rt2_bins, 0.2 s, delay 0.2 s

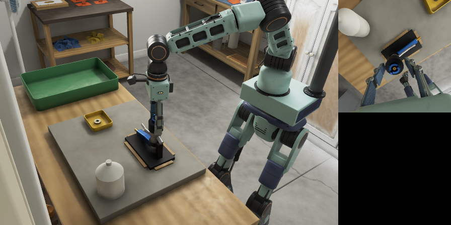R 576 -112 1032, 0 0 -100, -47 -88 0, 67. Base. Camera 1143 560 1698, -56 -60 -58, -75 66 4

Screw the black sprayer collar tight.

0 128 128 151 127 125 132 79 128 128 128
